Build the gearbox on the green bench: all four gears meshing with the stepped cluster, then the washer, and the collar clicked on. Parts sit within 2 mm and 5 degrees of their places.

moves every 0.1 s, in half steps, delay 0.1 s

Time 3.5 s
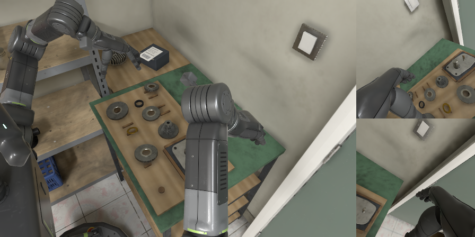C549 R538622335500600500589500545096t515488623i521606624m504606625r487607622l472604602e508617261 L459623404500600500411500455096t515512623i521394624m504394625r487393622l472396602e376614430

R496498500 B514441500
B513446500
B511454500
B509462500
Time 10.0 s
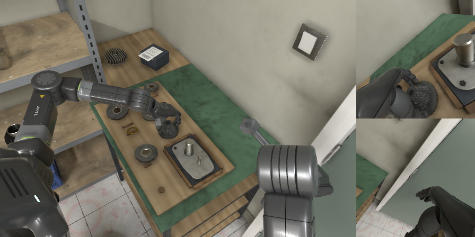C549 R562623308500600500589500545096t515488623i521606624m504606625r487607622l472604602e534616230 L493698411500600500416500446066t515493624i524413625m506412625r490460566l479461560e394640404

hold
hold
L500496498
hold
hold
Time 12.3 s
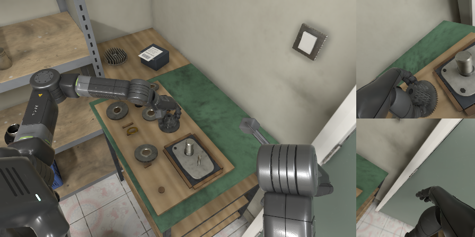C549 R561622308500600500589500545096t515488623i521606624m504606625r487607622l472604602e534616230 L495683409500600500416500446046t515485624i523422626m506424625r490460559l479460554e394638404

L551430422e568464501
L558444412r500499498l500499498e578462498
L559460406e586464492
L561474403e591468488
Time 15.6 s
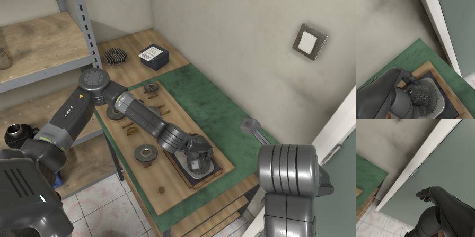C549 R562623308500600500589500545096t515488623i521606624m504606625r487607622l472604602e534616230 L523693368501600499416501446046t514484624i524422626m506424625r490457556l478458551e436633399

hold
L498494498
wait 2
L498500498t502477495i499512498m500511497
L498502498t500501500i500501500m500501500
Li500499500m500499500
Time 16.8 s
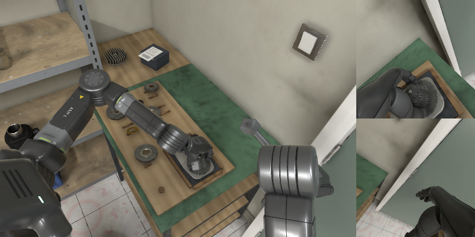C549 R562623307500600500589500545096t515488623i521606624m504606625r487607622l472604602e534617230 L523694368501600499416501446053t514488624i524419626m505420626r490457556l478458551e436634399

L498476498t501512500i500485500m501485500r500502507l501502508
L498458500i500491500m501492500r500500504l501501507
L494438506500496500500i500498500r500500504l500500504
L489428519498492500500t500501500r500500502l500500502
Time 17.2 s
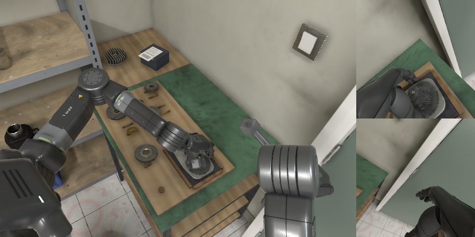C549 R562623308500600500589500545096t515488623i521606624m504606625r487607622l472604602e534617230 L523690368501600499416501446080t515500624i524404626m506405626r490459562l479461558e435632399

L475434550498488500500r500500502e461476509
L463450579498486502500t500499500l501500500e439484516
L454466593498486502500r500501501e435498517
L453480598498486502500r500501501e431508517
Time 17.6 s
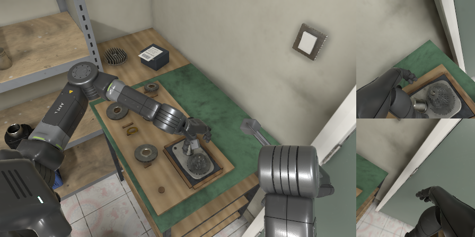C549 R562623307500600500589500545096t515488623i521606624m504606625r487607622l472604602e534616230 L520678375501600499419500441081t515501624i524406626m506405626r490459564l478461560e427628401

L451488602498484500500e435510513
L453494600498484500500r500500501
L451498600498484502500
L453502600498484502500
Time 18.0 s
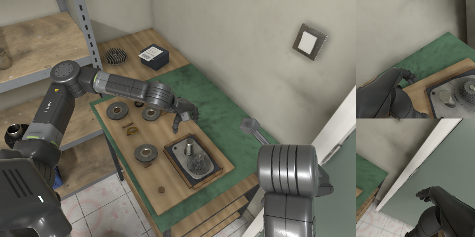C549 R562623308500600500589500545096t515488623i521606624m504606625r487607622l472604602e534617230 L510675396501600497426498433080t515501624i524406626m506405626r490460565l479461560e413630403

L453504600498484502500
L453506598498484502500
L453506598498484500500e466508500
L453510598498484500500e468506498
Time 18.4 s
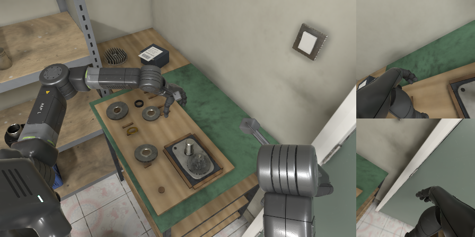C549 R562623308500600500589500545096t515488623i521606624m504606625r487607622l472604602e534617230 L499676419499600494435495424080t515501624i524406626m506405626r490459566l479461560e404634404

L453510598500484500500e478506500
L453514600500484502500
L453516598498484502500
L453516598498484500500
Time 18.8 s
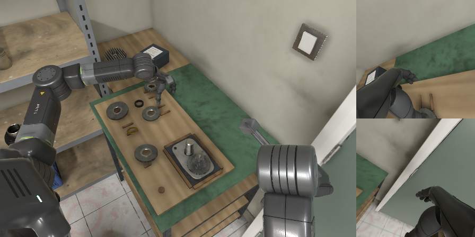C549 R561623308500600500589500545096t515488623i521606624m504606625r487607622l472604602e534617230 L490679437500600493443494418080t515501624i524406626m506405626r490459566l479461560e398635404

L453520596500484500500
L453522596500484500500
L456524591498486502500
L460526585498486502500e532500502
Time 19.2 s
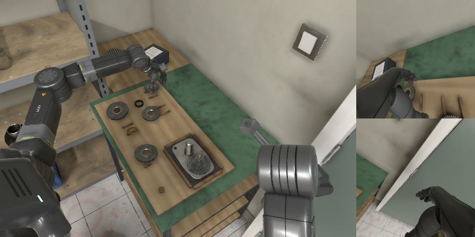C549 R561623308500600500589500545096t515488623i521606624m504606625r487607622l472604602e534617230 L479684461500600490454492411080t515501624i524406626m506405626r490459566l479461560e399637404

L467526571500484502500
L474524556500484500500
L480524535500486500500
L489520519500490500500
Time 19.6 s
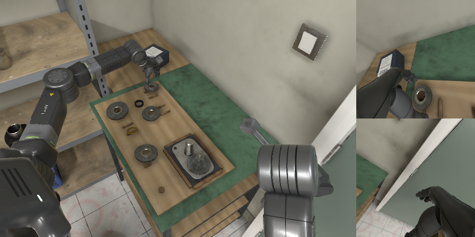C549 R562623308500600500589500545096t515488623i521606624m504606625r487607622l472604602e534617230 L472690476500599488464489407080t515501624i524406626m506405626r490459566l479461560e405638405

L496510504502494502500
hold
hold
L498496498
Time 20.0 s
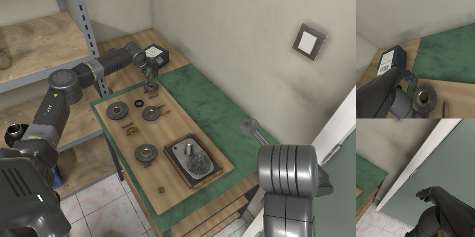C549 R562623308500600500589500545096t515488623i521606624m504606625r487607622l472604602e534617230 L471693479500599489469489406080t515501624i524406626m506405626r490459566l479461560e407639405

hold
hold
L502508496
L502520494498500500500
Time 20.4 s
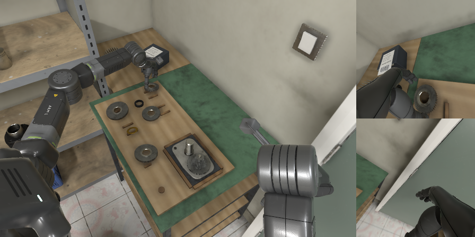C549 R562623308500600500589500545096t515488623i521606624m504606625r487607622l472604602e534617230 L470693479500599489469489406080t515501624i524406626m506405626r490459566l479461560e407639405

L502526494
L500524494
L500516494
L498508496
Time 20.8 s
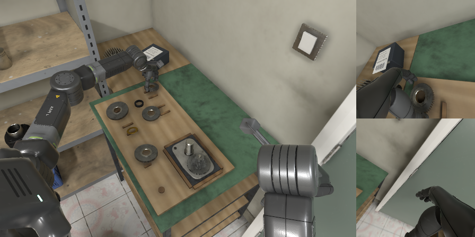C549 R562623308500600500589500545096t515488623i521606624m504606625r487607622l472604602e534617230 L471698479500599488469488406080t515501624i524406626m506405626r490459566l479461560e408641405

hold
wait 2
Lt500495500i500503499m500504499
hold
Lt500495500i500503500m500505500
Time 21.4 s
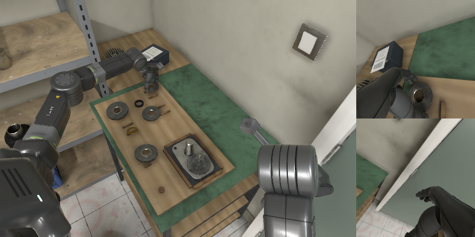C549 R562623308500600500589500545096t515488623i521606624m504606625r487607622l472604602e534617230 L471700479500599488469488406076t515498624i524408625m507407625r490459566l479461560e408642405

L500496496t500495500i500506500m500505500
Lt500495500m500505500
Lt500500501i500505500m500505500
Lt500501500i500505500m500505500
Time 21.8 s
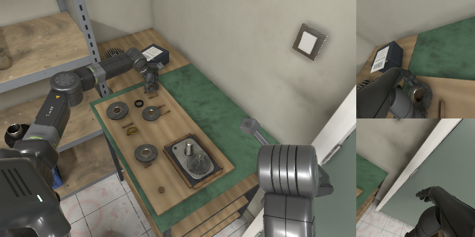C549 R562623308500600500589500545096t515488623i521606624m504606625r487607622l472604602e534617230 L471700478500599488469488406067t515495624i524413625m506413625r490459566l479461560e408642405

Li500501500m500501500
Lt500489500i500504500m500503500r500500499l500500499
Lt501478499i499508500m500507499r500500497l500500497
Lt502471497i499512499m500512498
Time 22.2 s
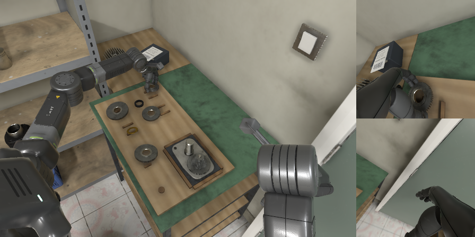C549 R562623308500600500589500545096t515488623i521606624m504606625r487607622l472604602e534617230 L471700479500599488469488406065t515496624i524415625m506415625r490460566l479461559e408642405

Li499513499r500500497
L498492498t502473497i499514499m499514498r500500497l501499498
L498484498t501473496m499514497l501499498
L503476490500502500500m500512497r500500497l501499498
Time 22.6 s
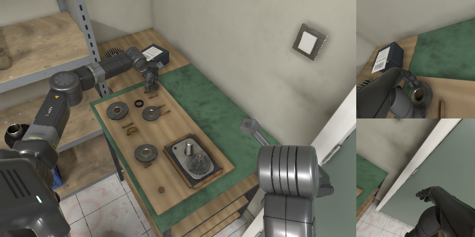C549 R562623307500600500589500545096t515488623i521606624m504606625r487607622l472604602e534617230 L471699478500599488469489406057t515490625i524420625m506417625r490460562l479460556e407641405

L512462471502504498500i499511499m500513497l500500498
L520456446502506500500t501477497r500499497l500500498
L529454428502508500500
L538456413504510500500i499512498r500499498l500499498e478484500
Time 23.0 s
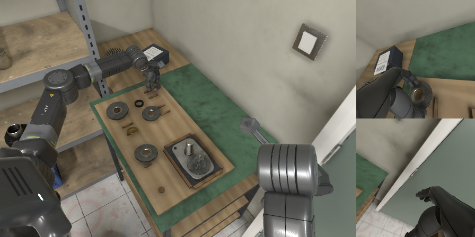C549 R561623308500600500589500545096t515488623i521606624m504606625r487607622l472604602e534617230 L474693472500599489466490407057t515489624i524419626m506416625r490459559l479460553e403640405

L540462407504510500500e480482497
L539466405502512500500
L541466403502512500500m500514497r500499499l500499499
L541468401504510500500
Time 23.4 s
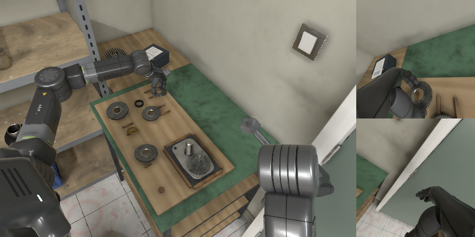C549 R562622308500600500589500545096t515488623i521606624m504606625r487607622l472604602e534616230 L481686455500600492460492409057t515489624i524419625m506416625r490459557l478459552e399637404

L543470401504510500500
L543472401502512502500
L543472401502512502500e524482500
L541472403504510500500
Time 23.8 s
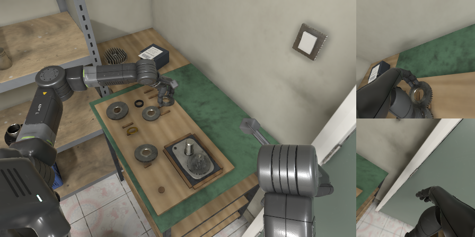C549 R562623308500600500589500545096t515488623i521606624m504606625r487607622l472604602e534617230 L490681436499600495453495412057t515489624i524419625m506416625r490458556l478458551e400635404

L541474403504510500500
L541478401502510500500
L543478399502510500500e550478496
L541480401504512500500e552474494
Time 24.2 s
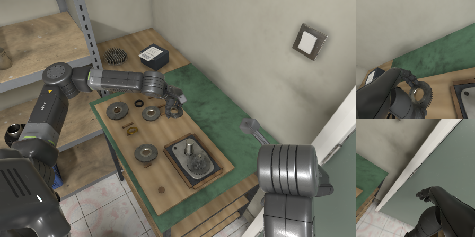C549 R562623308500600500589500545096t515488623i521606624m504606625r487607622l472604602e534617230 L499677416498600498447497415057t515489625i524419625m506416625r490458556l478458551e407632404

L541482401504512500500
L539486405504510502500
L540488409504510500500
L532496420504510500500
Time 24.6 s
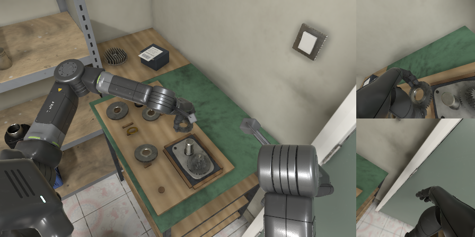C549 R562623308500600500589500545096t515488623i521606624m504606625r487607622l472604602e534617230 L509674394498600501440500420057t515489625i524419625m506416625r490458556l478458551e419627402

L525504432502510500500
L519508453502510500500e533494490
L510510473502508500500e516496495
L503508486502506500500
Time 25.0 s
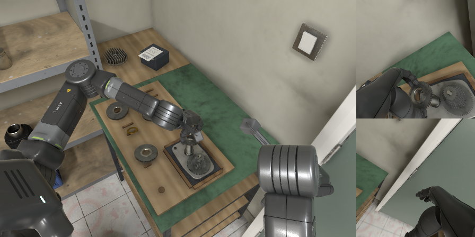C549 R562623308500600500589500545096t515488623i521606624m504606625r487607622l472604602e534617230 L514675382498600504434502425057t515489625i524419625m506416625r490458556l478458551e428626400

hold
hold
hold
L496496498503500492500
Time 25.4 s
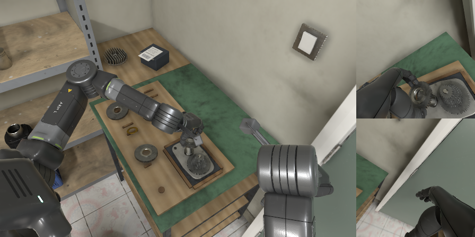C549 R562623308500600500589500545096t515488623i521606624m504606625r487607622l472604602e534617230 L515676381498600504433502426057t515489625i524419625m506416625r490458556l478458551e429626400

L494498496507500485500
L492500497507500483500
L492500499507500485500
L494502498
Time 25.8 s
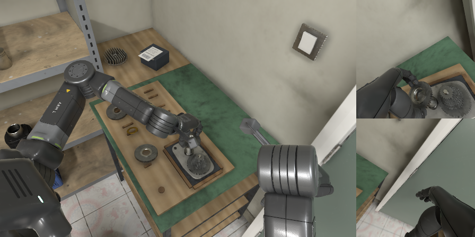C549 R562623308500600500589500545096t515488623i521606624m504606625r487607622l472604602e534617230 L514677381508599508433511426057t515489625i524419625m506416625r490458556l478458551e427627401

L498502498502500496500
L500502496
L500502496
L498504498
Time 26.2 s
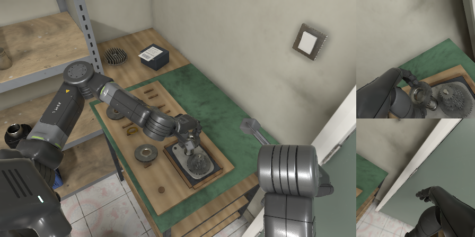C549 R562623308500600500589500545096t515488623i521606624m504606625r487607622l472604602e534617230 L514678381510599509434514426057t515489625i524419625m506416625r490458556l478458551e425628401

L498506498
L498510498
L500514500
L500516500
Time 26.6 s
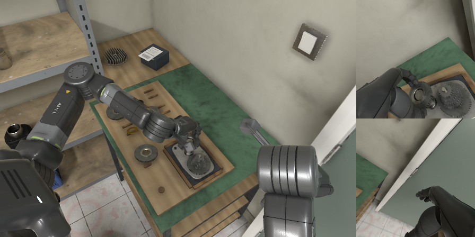C549 R562623307500600500589500545096t515488623i521606624m504606625r487607622l472604602e534617230 L514680381510599509434514426057t515490625i524419625m506416625r490458556l478458551e425629401

L500518498
L500524498
L500528500e506508500
L498528500e504506500
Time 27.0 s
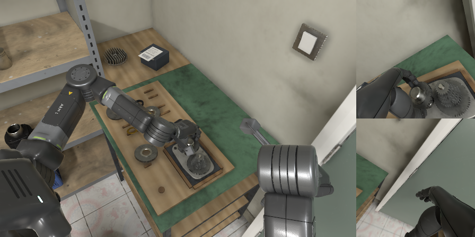C549 R562623308500600500589500545096t515488623i521606624m504606625r487607622l472604602e534617230 L514685381510599509434514426057t515490625i524419625m506417625r490458556l478458551e426632402

L498526498
L500520498
L500518498
L500510500
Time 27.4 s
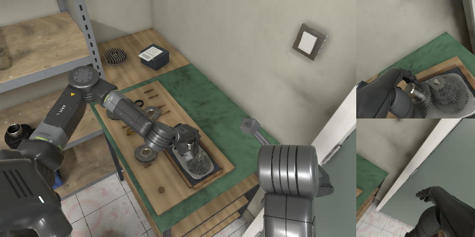C549 R562623308500600500589500545096t515488623i521606624m504606625r487607622l472604602e534617230 L514691381510599509434514426057t515490625i524419625m506417625r490458556l478458551e427633402

L498504500
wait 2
L500500498t501481498i498509499m501510498r500499499
L500502498t500494500i499503500m500503500r500499500
Lt500501500i500499500m500499500r500501500
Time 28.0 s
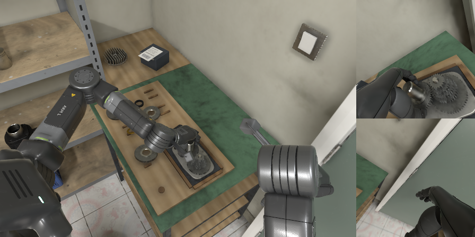C549 R562623307500600500589500545096t515488623i521606624m504606625r487607622l472604602e534617230 L514692381510599509434514426057t515490625i524419625m506417625r490458556l478458551e427634402

L500500500t500501500i500498500m500498500r500501500
L500498500t500502500i500497500m500497500
L498494500t500502500i500497500m500497500
L496478500500494500500t500505500i500492500m500494500r500500502l500501501
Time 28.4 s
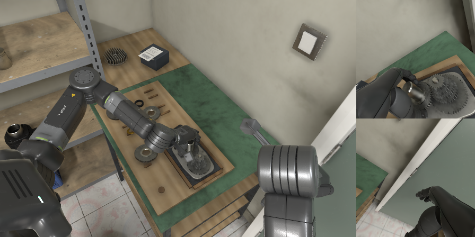C549 R562623307500600500589500545096t515488623i521606624m504606625r487607622l472604602e534617230 L514693381510599509434514426061t515493625i524418625m506415625r490458556l478458551e427634402

L492464505500488500500t500511500i500488500m500490500r500500504l500500503
L481458519498482500500t500512500i500486500m500488500r500501503l500501504
L467462540498478500500t500508500m500492500r500501506l501502506
L450470562498476498500t500502500e445490510
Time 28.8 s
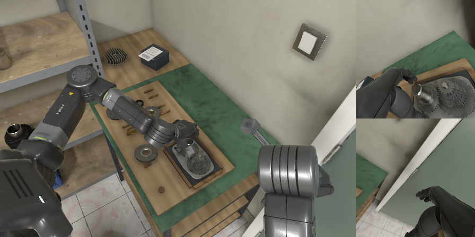C549 R562623307500600500589500545096t515488623i521606624m504606625r487607622l472604602e534617230 L511686384510599509441513420087t515505625i524403625m506403626r490459560l478459554e426633402

L441482574498474498500r500501504l500501502
L438492581498474500500l500500502
L437500579496476500500r500500502
L437506579498476500500l501501502
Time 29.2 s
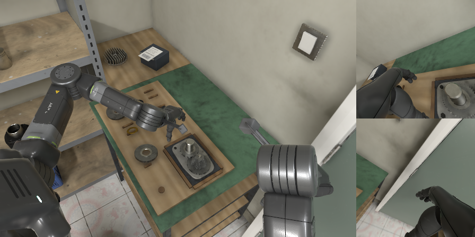C549 R561623308500600500589500545096t515488623i521606624m504606625r487607622l472604602e534617230 L499683400508599509457512411089t515505625i524401625m506401626r490460564l478460558e413632404

L439510578498476500500
L439512576498476500500
L439514574498476498500
L441518572498476498500
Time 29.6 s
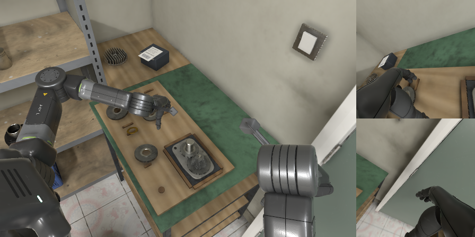C549 R562623308500600500589500545096t515488623i521606624m504606625r487607622l472604602e534617230 L486686416507599508473510404089t515505625i524401625m506401626r490460566l479461560e399637404

L445520568498476500500e462504497
L454520559498474500500e476502496
L465518545498476498500
L476518528498480500500
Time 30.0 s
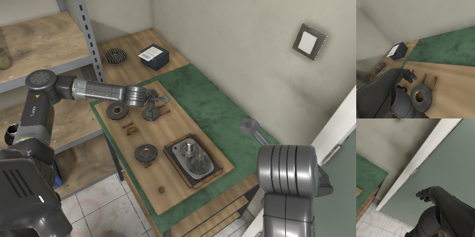C549 R562623308500600500589500545096t515488623i521606624m504606625r487607622l472604602e534617230 L477690429507599507488508401089t515505625i524401625m506401626r490460566l479461560e391639403

L485516515500484500500
L492508507
hold
hold
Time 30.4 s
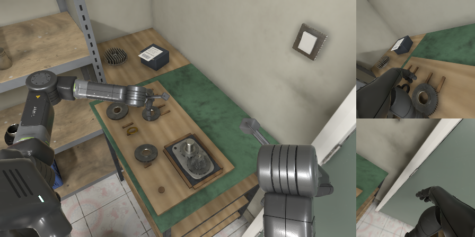C549 R562623308500600500589500545096t515488623i521606624m504606625r487607622l472604602e534617230 L473694434506600507499507400089t515505625i524401625m506401626r490460566l479461560e390640403

L500496496500498500500
hold
hold
L502510498
L502524498
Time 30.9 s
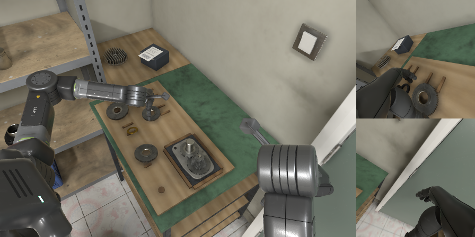C549 R562623308500600500589500545096t515488623i521606624m504606625r487607622l472604602e534617230 L473694434506600507500507400089t515505625i524401625m506401626r490460566l479461560e391640403

L502528500
L500526500
L500518498
L500510498
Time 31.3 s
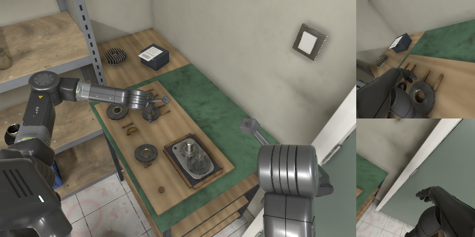C549 R562623308500600500589500545096t515488623i521606624m504606625r487607622l472604602e534617230 L474700434506600507500507400089t515505625i524401625m506401626r490460566l479461560e392641403

hold
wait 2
Lt500496500i500506500m500504500
hold
Li500505500m500504500
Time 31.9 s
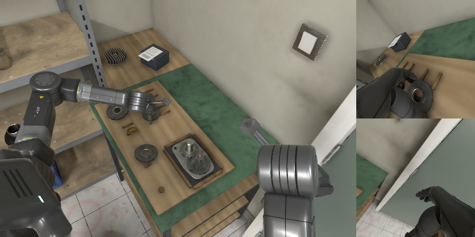C549 R562623308500600500589500545096t515488623i521606624m504606625r487607622l472604602e534617230 L474701434506600507500507400088t515505625i524402625m506402626r490460566l479461560e392641404

Lt500496500i500505500m500505500
Lt500496500i500505500
Lt500496500i500505500m500505500
Lt500496500i500500501m500505500
